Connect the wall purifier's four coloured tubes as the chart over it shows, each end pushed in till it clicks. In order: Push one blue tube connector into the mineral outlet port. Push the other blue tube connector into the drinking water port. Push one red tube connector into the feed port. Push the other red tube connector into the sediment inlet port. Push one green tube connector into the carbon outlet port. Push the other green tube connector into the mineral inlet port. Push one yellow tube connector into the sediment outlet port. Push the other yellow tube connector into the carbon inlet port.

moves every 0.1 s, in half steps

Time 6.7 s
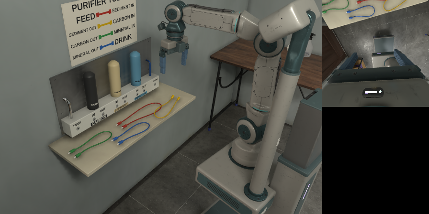C534 R515635521500600500573500568110e595589486

hold
B503500505
B512500517
B524501535
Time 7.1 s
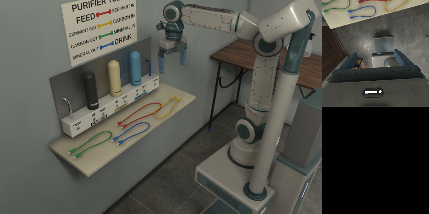C534 R512635521500600500571500570110e593589486

B535502552
R496502499 B543503564
R499500498 B548503570
B550503573
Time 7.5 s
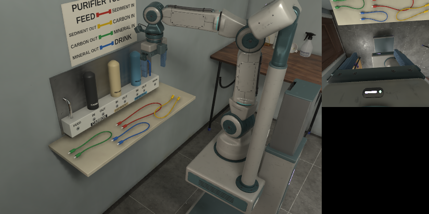C534 R492635514500600500558500582110e580589495

B548503570
B543503564
B535502551
B525501535
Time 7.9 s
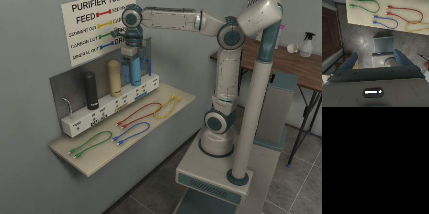C534 R475635504500600500543500590110e564589501

B513501516
R502498501
R504498501
R501500502
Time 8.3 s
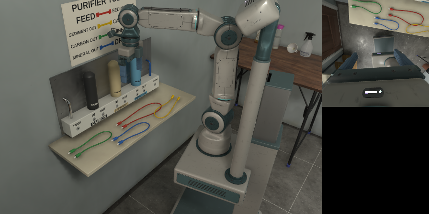C534 R474635504500600500541500591110e561589502

hold
hold
hold
R497512503499494502493 B500500500
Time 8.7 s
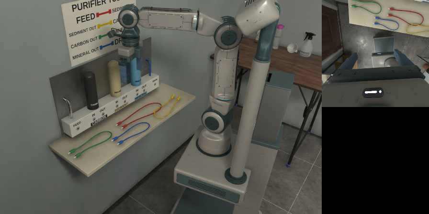C534 R473635504500600500541500591109e561589502

R492528506501486502476
R489550509503476505500
R484568512504466507475
R478588516503456511500
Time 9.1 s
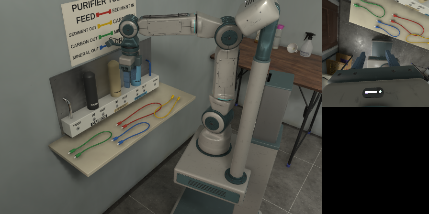C534 R471647506496600501523500597061e561589502

R473604519502448513481
R469616520500442513500
R469618520500440515488
R469620520498440514500
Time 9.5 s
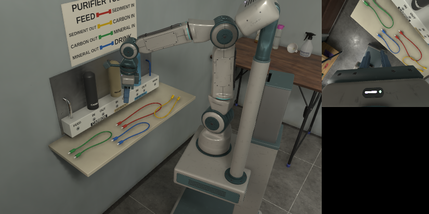C534 R464670510486599497482500598029e558589504

R471618518497440516495
R471618518495440515500
R471618518494440513500
R472612516492444512500
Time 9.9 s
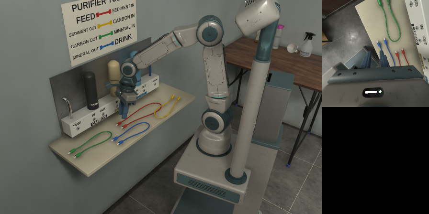C534 R459694513481597487443500582024e547591512

R474606515493448510500
R482596511493458508500
R485588508494466506500e438536571
R490578505496478505500
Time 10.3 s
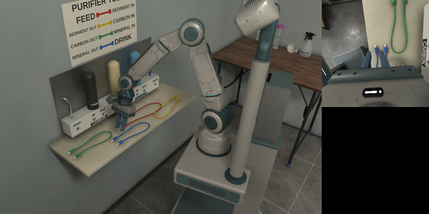C534 R455714516481595476422500563024e532597526

R494568505499488504500
R498550501499494502500
R500534500
R500518500
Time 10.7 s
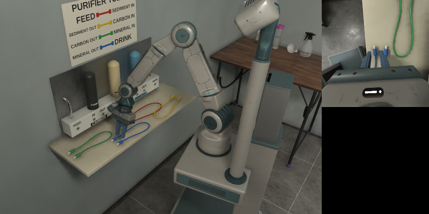C534 R454723516481595475420500560024e525602533

hold
R500500500
hold
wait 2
R501510498495496503500
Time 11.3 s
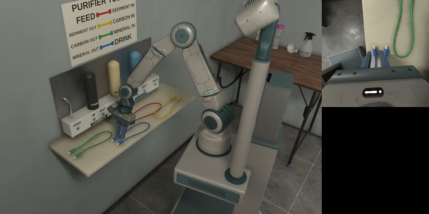C534 R454724516481595475420500560024e525603533

R501522498489494507500
R501532498486492510500
R501536498489494509500
R501534498492496506500
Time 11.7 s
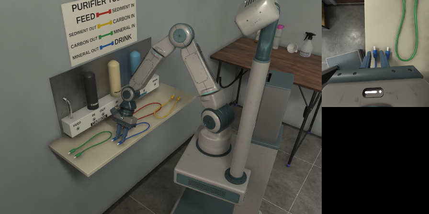C534 R454729516477592467417499556024e523607543

R501528498
R502516501
hold
R500504500
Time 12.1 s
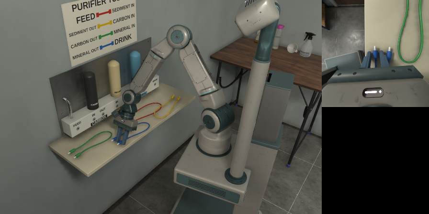C534 R454733515476591465417499556024e522610547

R500504500500500500476
hold
hold
hold
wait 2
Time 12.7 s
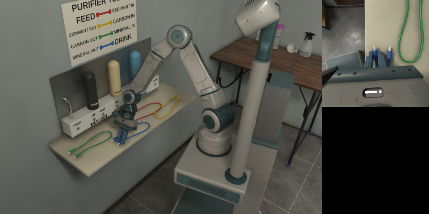C534 R455733515476591465417500556013e522610547

R498486499
R498462501
R501430502502506499500
R503408503502510499500
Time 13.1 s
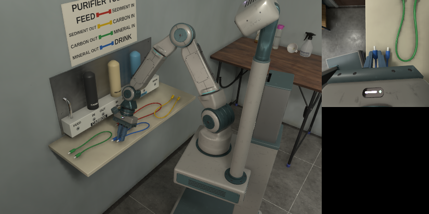C534 R454726516476591466418499557013e526606543

R503396505501514498500
R502392507501516498500
R502390507501518498500
R503388505501518498500
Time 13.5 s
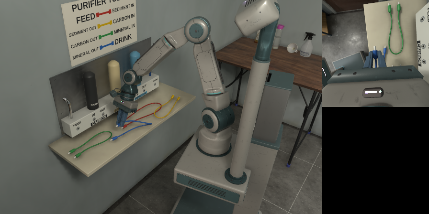C534 R455704517473592470425499566013e540595529

R505390506501518498500
R505390506501518498500
R505390506501518498500
R502390507502518499500
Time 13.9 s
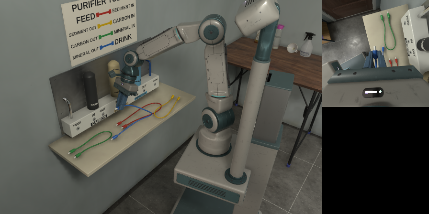C534 R456681518471592474434500575013e551590514

R502390507502518499500
R502390507501518498500
R504390507501518496500
R505392510501516496500
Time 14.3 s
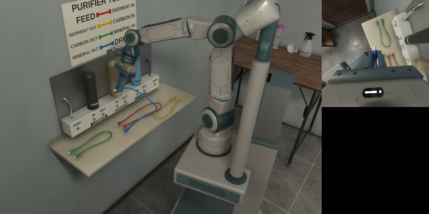C534 R457658519469593480444500583013e558589505

R507394517501516498500
R512396529501514498500
R519404546501510498500
R525416560501504496500
